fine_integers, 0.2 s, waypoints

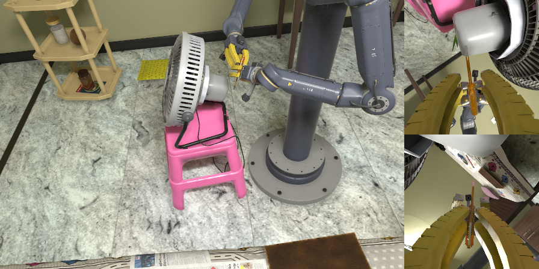R 324 19 778, -1 98 -21, -82 -13 -55, 9. L 331 44 764, 44 -77 -46, 82 13 56, 35. Camera 424 1111 1589, 6 -67 -74, -100 2 -10
32407,1934,77769,-16279,8427,7006,902,33132,4450,76391,15713,13341,-2322,3498

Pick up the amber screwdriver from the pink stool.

32406,1941,77772,-16277,8428,7007,20,33109,4459,76403,15712,13318,-2288,18
